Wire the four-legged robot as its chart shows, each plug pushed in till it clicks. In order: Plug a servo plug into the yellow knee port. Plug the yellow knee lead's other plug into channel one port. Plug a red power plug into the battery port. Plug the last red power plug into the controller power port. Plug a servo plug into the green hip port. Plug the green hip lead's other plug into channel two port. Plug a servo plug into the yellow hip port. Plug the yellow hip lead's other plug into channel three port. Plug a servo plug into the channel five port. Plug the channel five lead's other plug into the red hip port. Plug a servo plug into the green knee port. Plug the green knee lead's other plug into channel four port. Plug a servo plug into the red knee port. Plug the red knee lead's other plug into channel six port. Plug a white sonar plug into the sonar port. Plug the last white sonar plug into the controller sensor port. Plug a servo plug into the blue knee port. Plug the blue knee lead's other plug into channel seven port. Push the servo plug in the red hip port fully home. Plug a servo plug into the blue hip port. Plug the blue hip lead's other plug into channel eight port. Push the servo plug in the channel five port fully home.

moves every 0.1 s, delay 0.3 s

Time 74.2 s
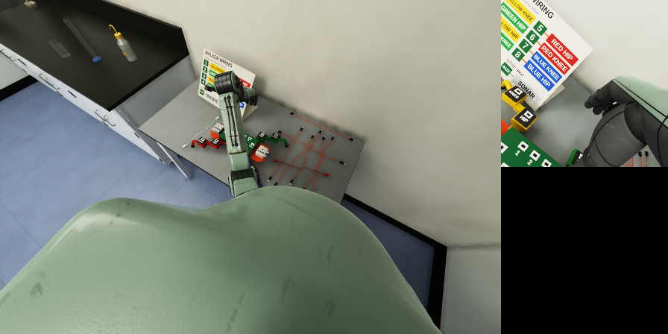C563 R484650405500600500546500589115t519487648i527625649m505626650r484626645e488641306 E527563

hold
E490493
E465476
E434455
E412440
E410438
E429451
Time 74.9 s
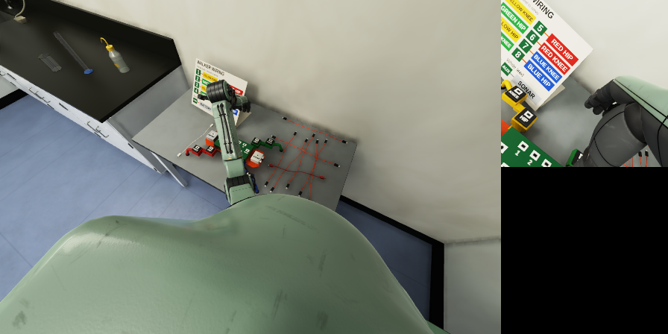C560 R471651403500600500539500592115t519487648i527625649m505626650r484626645e482642304 E523559

hold
hold
hold
hold
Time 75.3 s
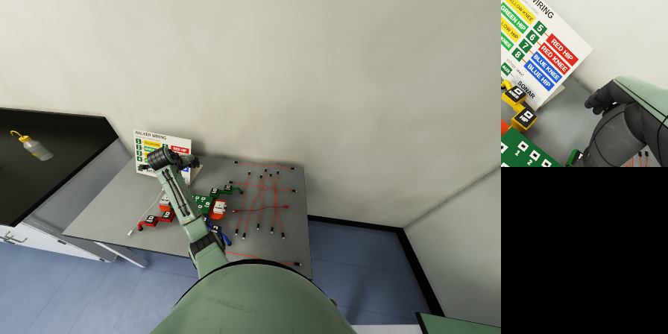C546 R413656381500600500505500600115t519487648i527625649m505626650r484626645e458647292 E502545

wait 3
Rm500499500
Ri498500500m500486501r500492501
Ri495500500m501449484r500462497
Ri493500499m502433456r502429468
Rm502449447r502437444
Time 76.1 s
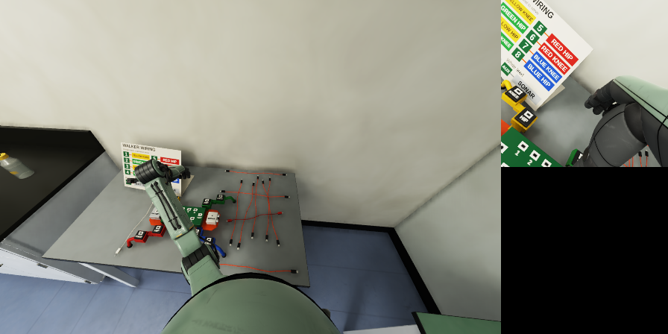C544 R408656377500600500501500600115t519487648i527625649m505626650r484626645e456648291 E500544

Rm502479462r504467442
Rr501493466
Rm500499492
Rm500500495
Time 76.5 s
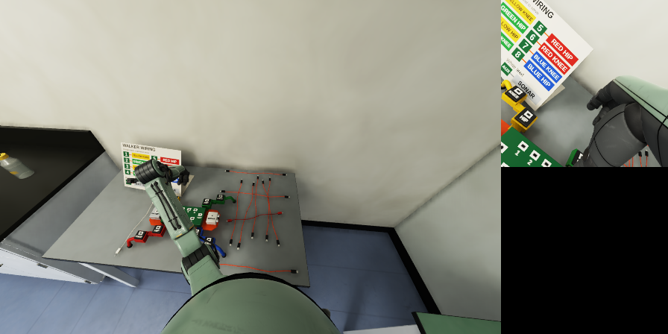C544 R408656377500600500501500600084t519487648i521625648m507557609r485555614e456648291 E500544

hold
hold
B499500503
B497500511
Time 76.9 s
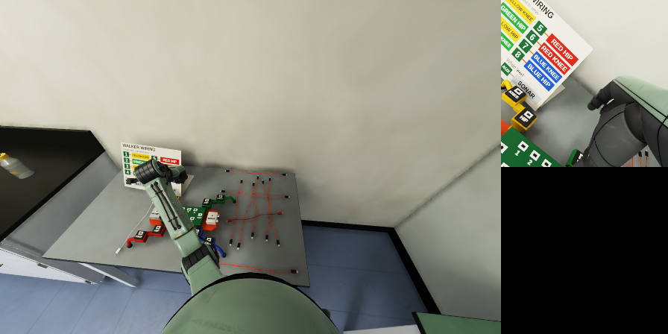C544 R408656377500600500501500600082t520487647i520625648m508553591r486548580e456648291 E500544

B494500522
B490500533
R498499498 B487500542
B485499549
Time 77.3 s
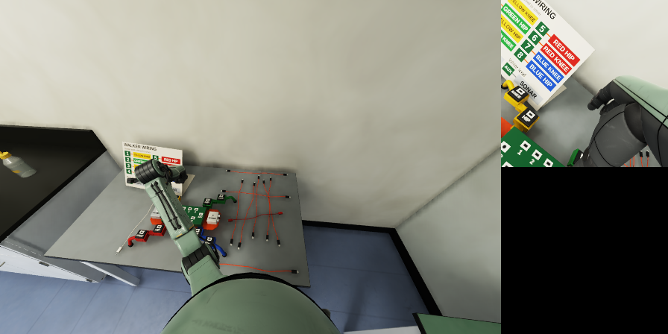C544 R408657377500600500501500600083t519487647i520625648m508553590r486548580e455648290 E500544

B484499555
R500500499 B483499559
B482499561
B482499561
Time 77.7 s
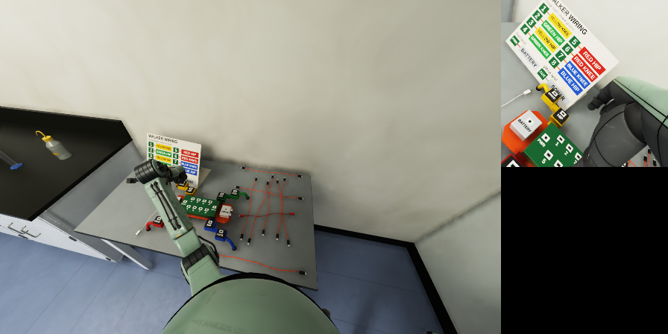C544 R408656377500600500501500600083t519487647i520625648m508553590r486548580e455647291 E500544

B482499559
B483499556
B485499550
B487499542
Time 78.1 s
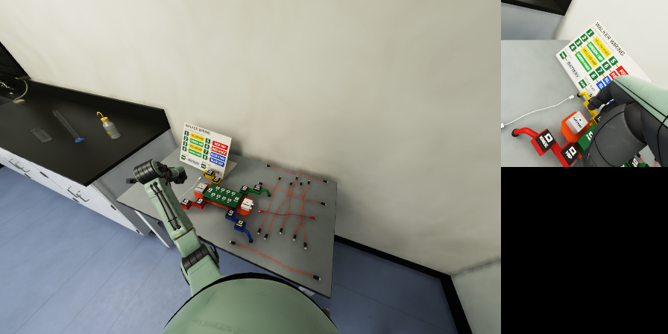C544 R407656377500600500501500600083t519487647i520625648m508553590r486548580e455648291 E500544

B490499533
R501500501 B493500524
B496500513
R502500502 B501500505
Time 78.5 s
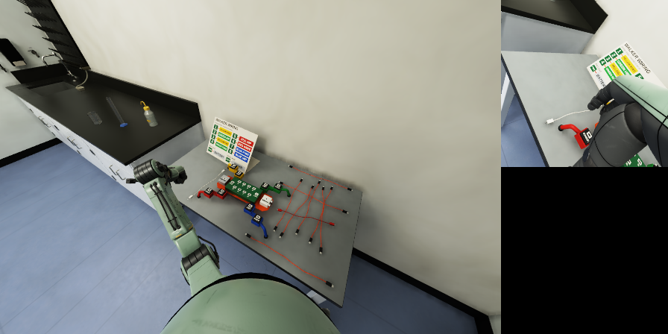C544 R407656377500600500501500600083t519487647i520625648m508553590r486548580e455648291 E500544

B510500504
R501501502 B521500509
B532500515
B542501520
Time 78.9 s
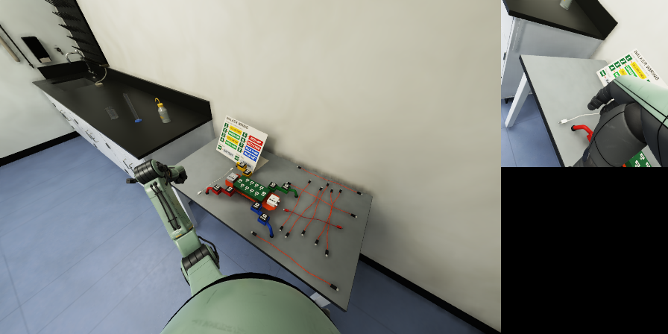C544 R408656377500600500501500600083t519487647i520625648m508553590r486548580e456648291 E500544

B549501523
R499501501 B553501523
B555501524
B555501525
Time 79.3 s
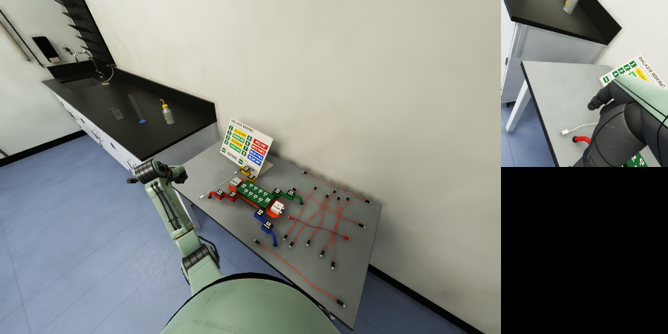C544 R408656378500600500501500600083t519487647i520625648m508553590r486548580e455648291 E500544

B551501523
B545501520
B537501516
R501498498 B527500512
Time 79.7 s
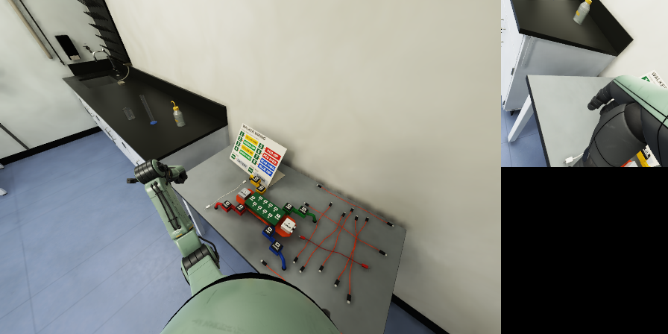C544 R408656377500600500501500600083t519487647i520625648m508553590r486548580e455648291 E500544

B516500506
hold
hold
hold
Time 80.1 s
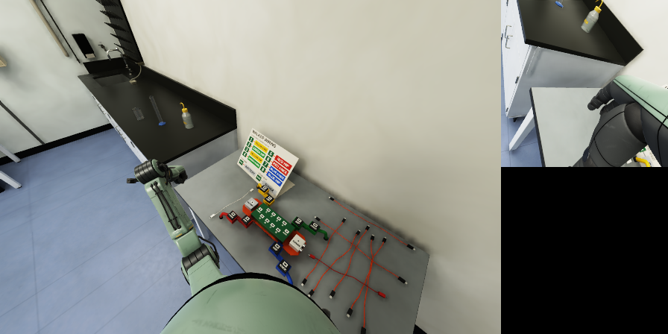C544 R408657377500600500501500600083t519487647i520625648m508553590r486548580e456647290 E500544

hold
hold
hold
hold
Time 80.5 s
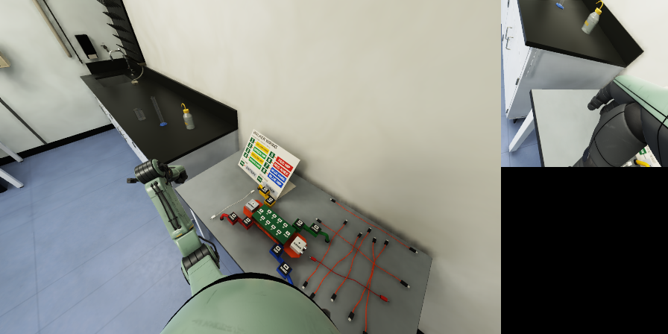C544 R408656378500600500501500600083t519487647i520625648m508553590r486548580e456648291 E500544

hold
hold
hold
hold
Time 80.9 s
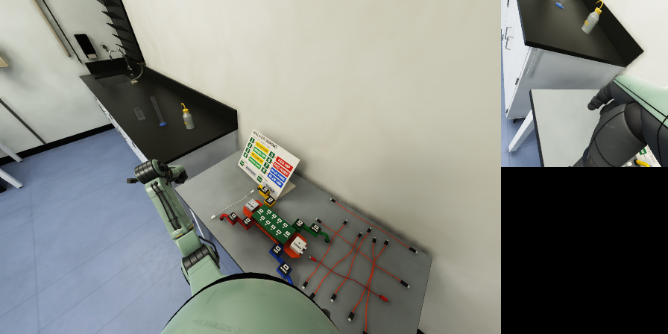C544 R408656377500600500501500600083t519487647i520625648m508553590r486548580e456648291 E500544

hold
hold
hold
hold
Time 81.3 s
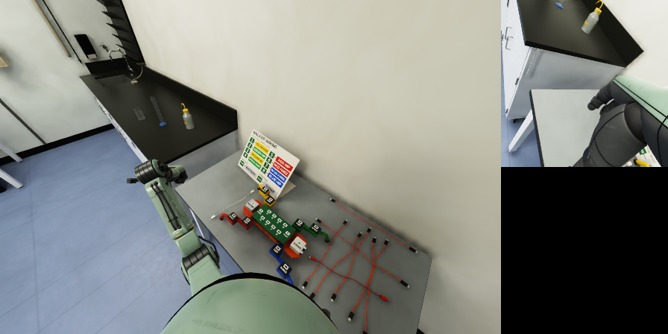C544 R408656377500600500501500600083t519487647i520625648m508553590r486548580e456648291 E500544

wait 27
R500503500e500503500
R500510500e500510500
R500517500e500517500
R500522500e501521499
R500525500e502522498
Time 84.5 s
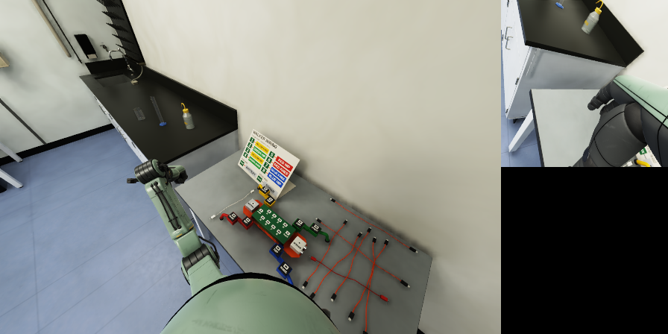C544 R408657377500600500501500600083t519487647i520625648m508553590r486548580e456647291 E500544

R500523500e501521499
R500521500e500521500
R500521500e500521500
R500520500e500521500
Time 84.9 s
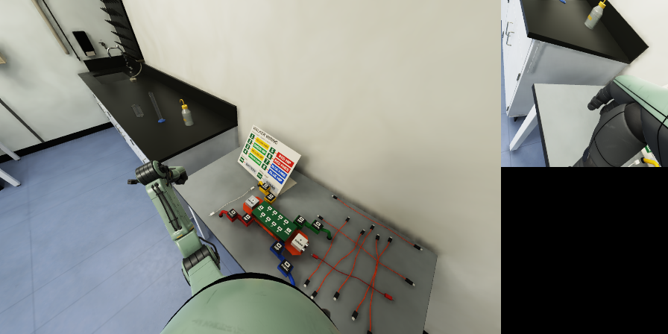C544 R408658377500600500501500600083t519487647i520625648m508553590r486548580e456647290 E500544

R501519500e500521500
R501519500e500521500
R500521500e500521500
R500519500e499520501
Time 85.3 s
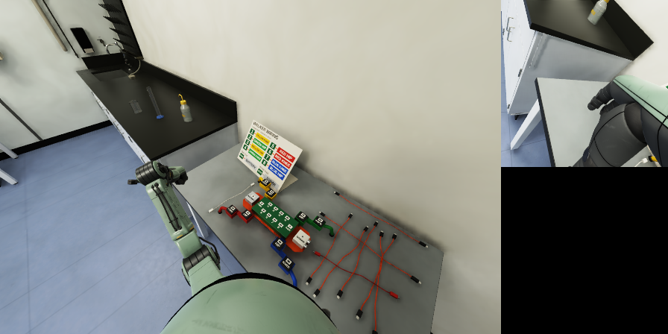C544 R408658377500600500501500600083t519487647i520625648m508553590r486548580e456647290 E500544

R500512500e498516502
R500504500
hold
hold
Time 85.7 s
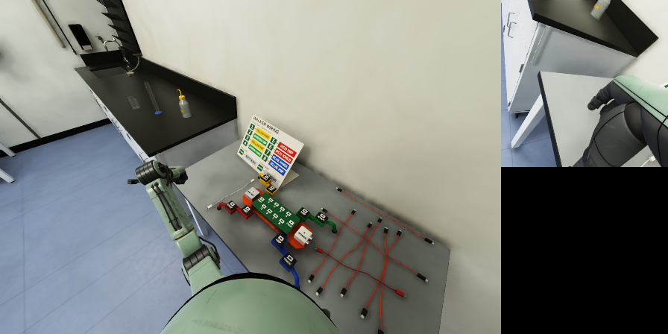C544 R408657377500600500501500600083t519487647i520625648m508553590r486548580e456647290 E500544

hold
hold
hold
hold
R513501499t500502501i500492502
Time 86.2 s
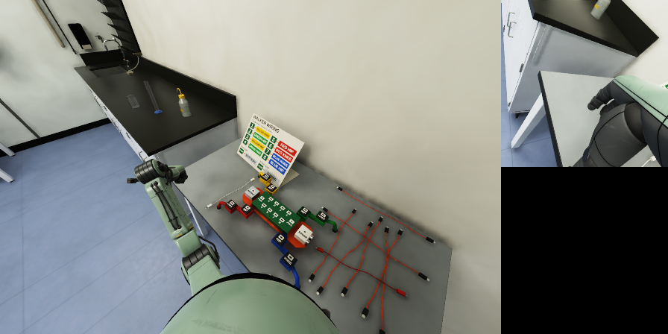C544 R408656377500600500501500600083t519487647i520625648m508553590r486548580e456648291 E500544

R528502499t500505501i500488502
R543503499500502501500t500508501i500487501
R554502498500505502500t500510501i500489500
R560503498500507502500t500510501i500490500
R563504498501509502500i500490496
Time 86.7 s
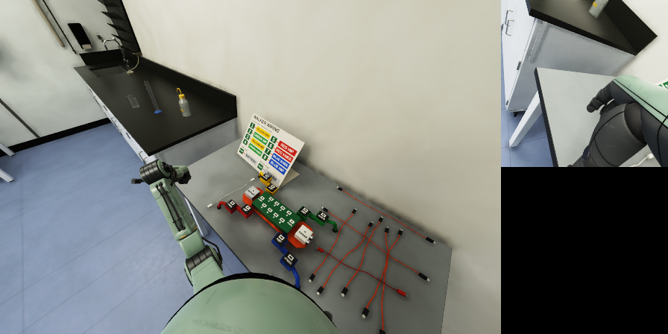C544 R414657377500600500501500600077t520489648i520618650m508553590r486548580e459650290 E500544

R564504497501511503500t500504499i500489491
R564504497501512503500t500503498i501490486
R565504498501512503500t500506499i502491485
R565504498501513504500t500508499i502491490
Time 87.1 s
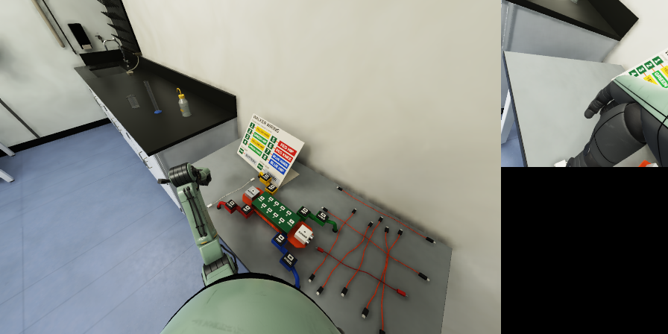C544 R439658376496600502511499599057t520502651i520602649m508553590r486548580e472656285 E500544

R564504498501514504500t500509495i502491495
R564504498501514504500t500510488i501490499
R564503497502515504500t501511482i500495500
R564504497503515504500t502511485i500496500
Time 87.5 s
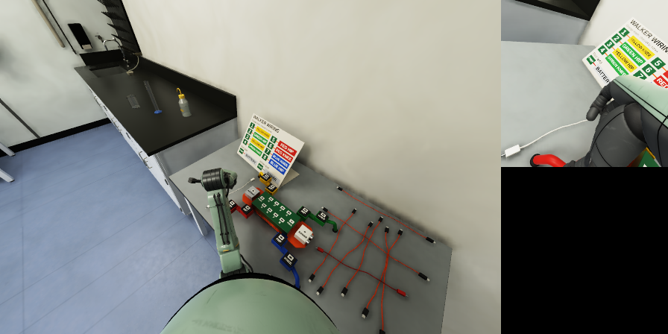C544 R468660375490599505529498596044t520508649i522588632m508553590r486548580e484661280 E500544

R564504498503515503500t501510492
R564504497503516504500t501510497
R564503497503516504500i500499500
R564504498503516504500
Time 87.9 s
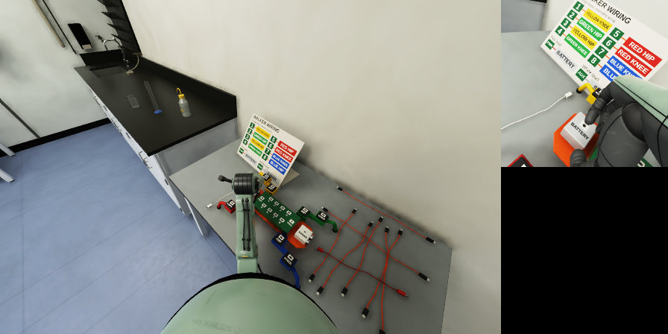C544 R496661373484598511550498587025t521522632i523580631m508553590r486548580e494664275 E500544

R564504498504516503500t500502500
R564504498504516503500t500502500
R563503497504516503500t500499499i500498499r500500499
R564503498505516503500t501504498i501493498m500500497r500500497
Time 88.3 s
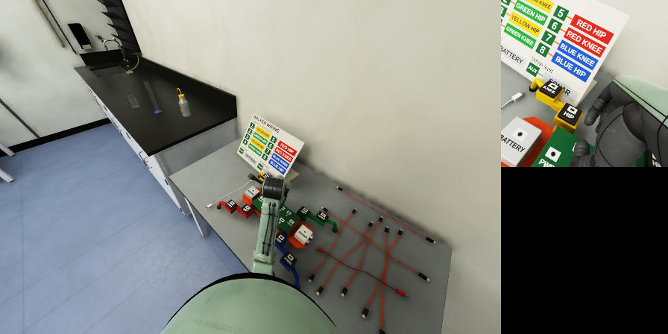C544 R524663372481596519569499572014t522532629i523579631m508553590r486548580e502664272 E500544

R564504499505516503500t501500500i500499500m500500499r501500500
R563505499505515503500t500504499i500497499m500500499r500500499
R563506502505515502500t499499501i499504501m500500502r500500501
R563508507504515501500
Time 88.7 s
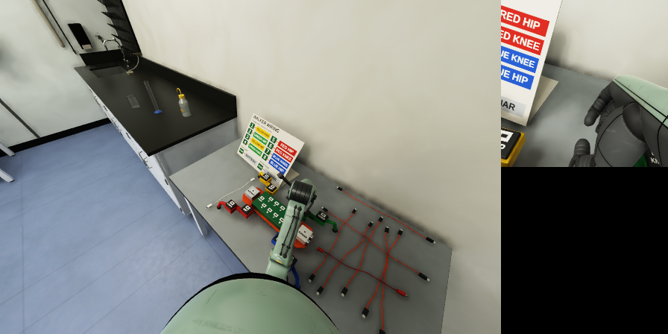C544 R553664371481593530584500554011t522533628i524576630m508552589r486548579e510663272 E500544

R561511513504514501500t500499501
R559515518504512501500
R555517521504511501500
R550516523504510500500
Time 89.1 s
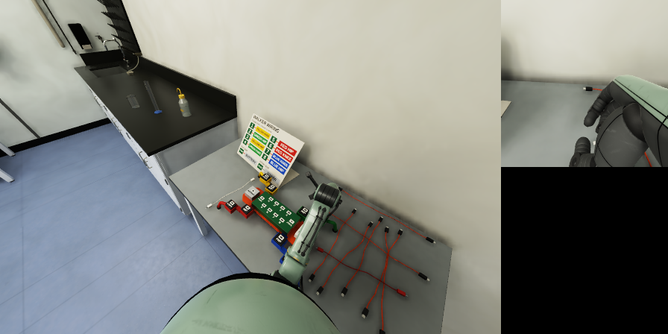C544 R581667372484590540594502534011t522535628i523577630m508552589r486548579e519660275 E500544

R542513520503507499500
R532510516502504499500
R517506510
hold
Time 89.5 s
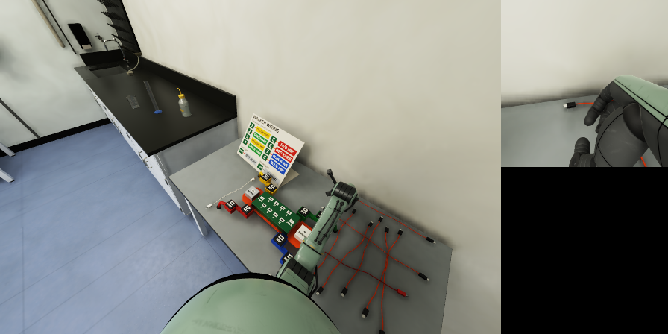C544 R606674380488587547598504519011t522535628i523578630m508552590r486548579e530653282 E500544

hold
hold
hold
hold
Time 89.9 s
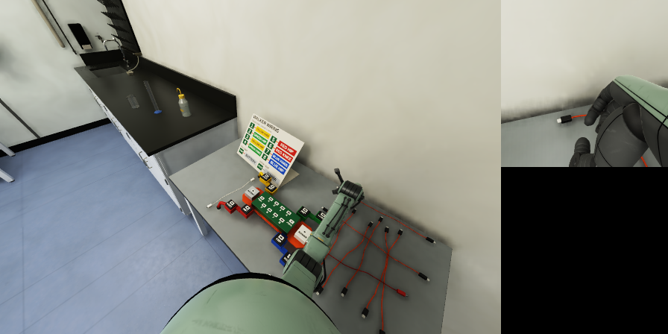C544 R615677384489586549599503515011t522535628i523578630m508552590r486548579e535649286 E500544

hold
R499500501
hold
R500500501
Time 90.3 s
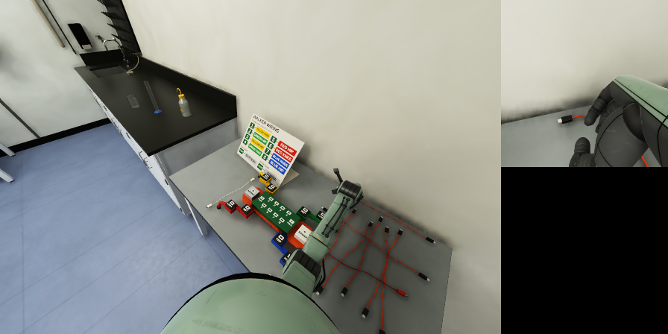C544 R615677385490586549599503515011t522535628i523578630m508552590r486548579e535649286 E500544

hold
hold
R504504506500501500500t500496500i500503500
R509508512
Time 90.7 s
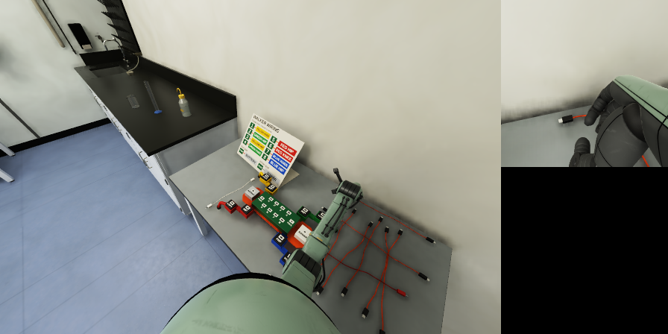C544 R615677385490586549599503515011t522535628i523578630m508552590r486548579e535649286 E500544

R512511516500501500500
R513512517500502500500
R514512517
R514512518500502499500
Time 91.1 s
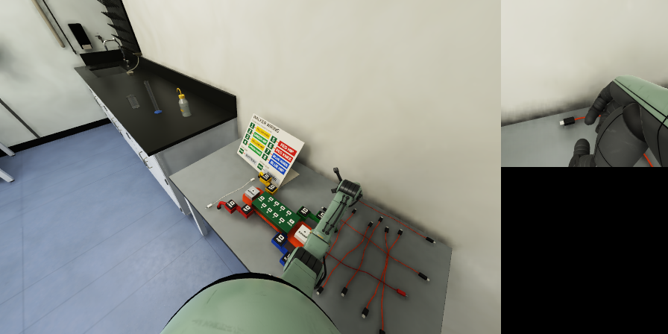C544 R617679388490586549599503515015t522532628i523581630m508552590r486548579e537647288 E500544

R514513517
R512514516500502499500
R509515511500502500500
R504515506
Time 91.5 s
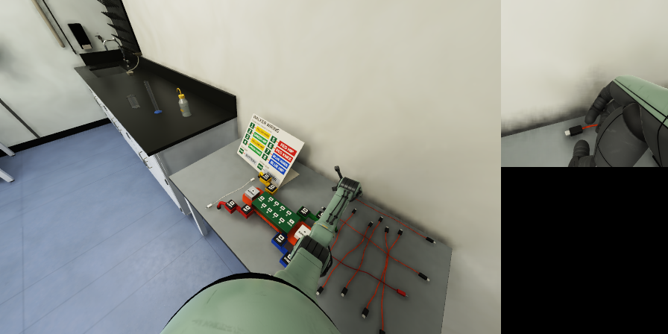C544 R623685396491587549599503512016t522531628i523581630m508552590r486548579e542640295 E500544

R502512502500501499500
R500509500
R500505500
hold
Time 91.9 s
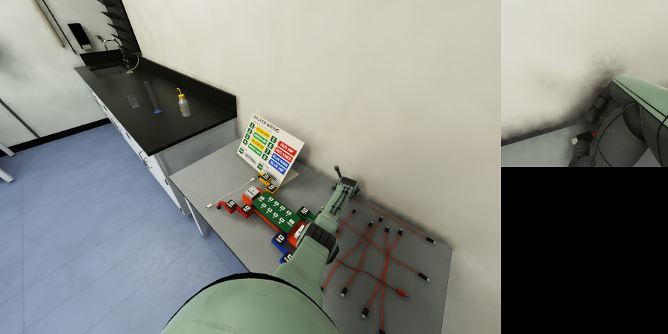C544 R627691401492587549599503511016t522531628i523581630m508552590r486548579e546632301 E500544

hold
Rt500501500i500498500
Rt500505500i500495500
hold
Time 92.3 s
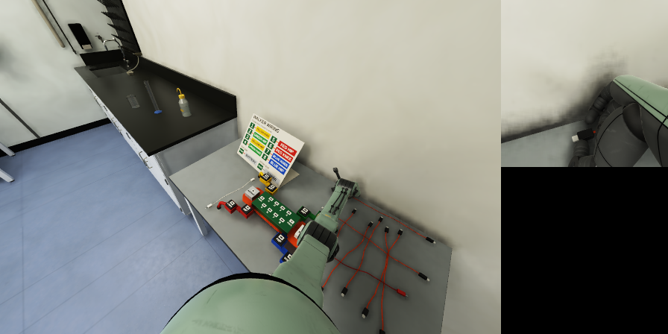C544 R627693401493587549599502510016t522531628i523581630m508552590r486548579e546631302 E500544

Ri501495500
Rt500502500i501495500
Ri501495500
Rt500502500i500495500
Rt500503500i500495500
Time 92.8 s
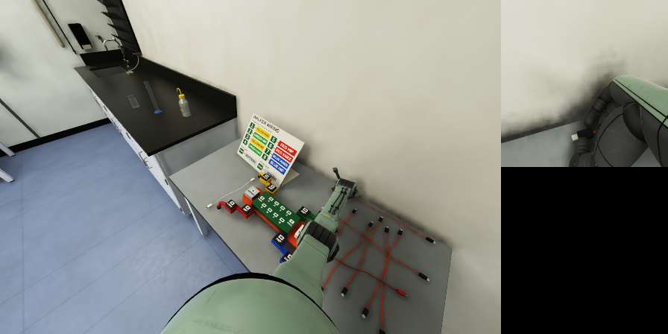C544 R627693401493587549599502510009t522536629i524576630m508552590r486548579e546631302 E500544

Rt500499500i499500500
Rt500503498i501496498m500500499r500500499
Rt501508496i502492496m500499496r500500497
Rt501511496i502490495r500500496
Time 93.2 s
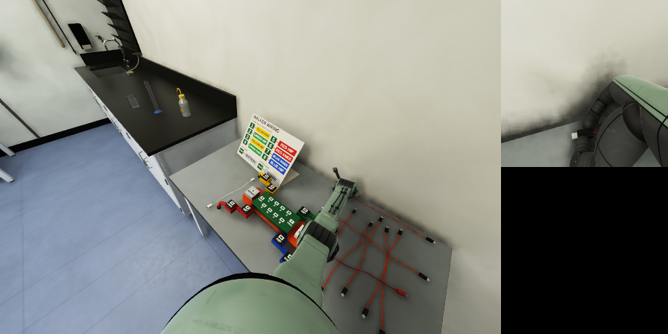C544 R627693401493587549599502510005t522537629i524571631m508552590r486548579e546631302 E500544

Ri501491496m500500496
Rt500509497m500500496r500500497
Ri502491496m500500496r500500497
Rt501510496i502490495m500500496r500500497
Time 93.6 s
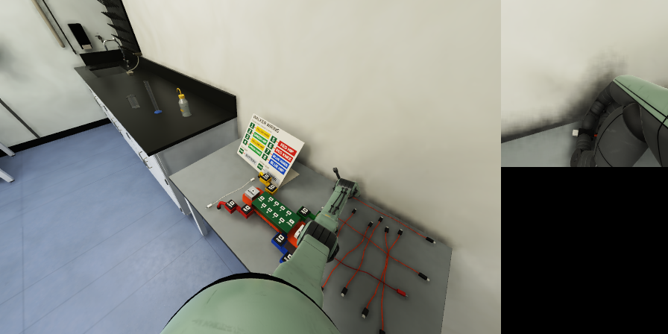C544 R627694401493587549599502510001t523540627i525568630m508552587r486549577e546631301 E500544

Rm500500496r500501497
Rm500500496r500501497
hold
Rm500501497r500501497
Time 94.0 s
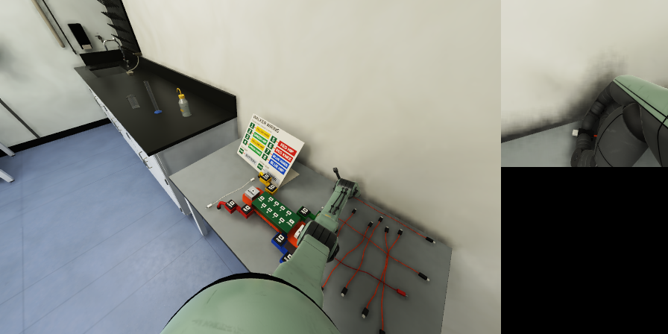C544 R627694401493587549599502510000t523540628i525568630m508552582r486549574e546631301 E500544

hold
Rm500501499r500501498
Rt500507497i501494497m500500503r500499501
Rt500501499i500502499m500500507r500499506
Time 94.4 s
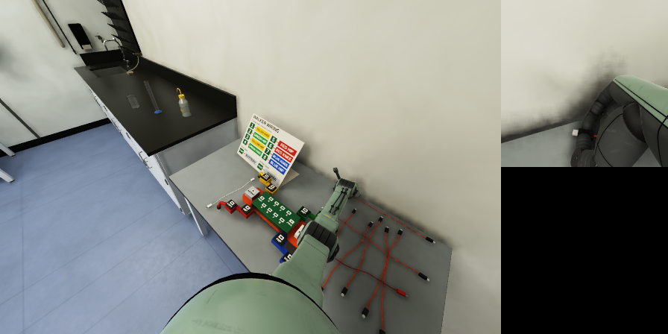C544 R627694401493587549599502510000t523541628i525568630m508552577r486550570e546631301 E500544

Rt500497500i499508500m500501509
Rt500496501i499508501m500500507r500499507
Rt500495501i499507501m500500506r500499509
Rt500498501i499505501m500499504r500499508
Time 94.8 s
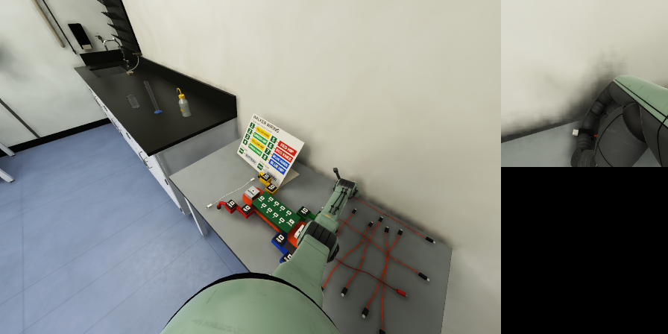C544 R627694401493587549599502510001t523541628i525569630m508553581r486549572e546631301 E500544

Rm500500502r500500506
Rm500500501
Rt499500500r501501501
hold
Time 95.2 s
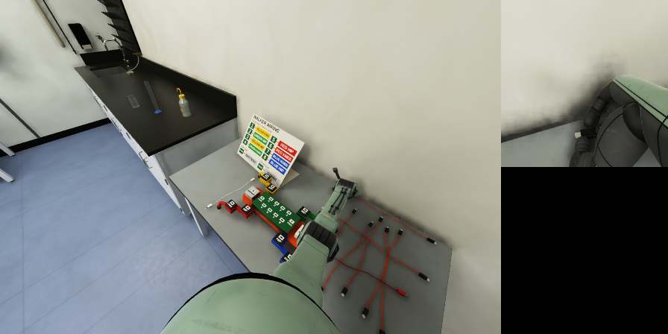C544 R627693401493587549599502510009t523537629i524577630m508552589r486548582e546631301 E500544

R501500500r500500498
Rt500503499i500497499m500500499r500500497
Rt501507497i501493497m500500496r500500496
Rt501508497i501492497r500500496
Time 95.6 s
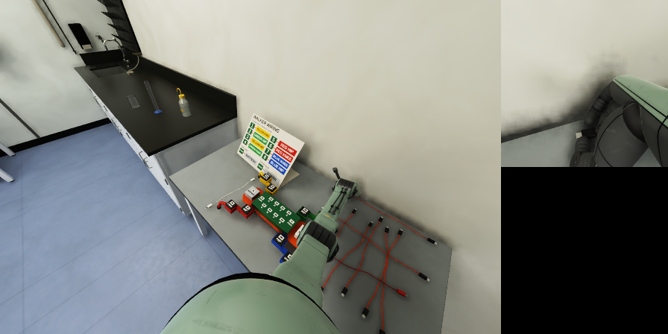C544 R627693401493587549599502510009t522536629i523578630m508553589r487548583e546631301 E500544

Rt500497501i500501501m500500502r500500499
R499500500i499504502m500500503r500500501
Rt500492502i499506502
R500501497t500496501m500500501
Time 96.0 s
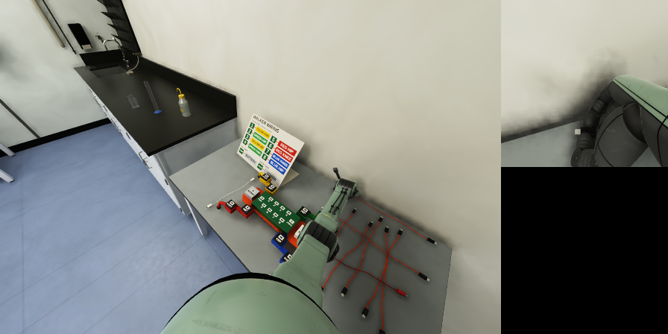C544 R627694401493587549599502510001t523542627i524572628m508553586r487549578e546631301 E500544

R501501495t500498500
hold
R500502498
Ri500501500
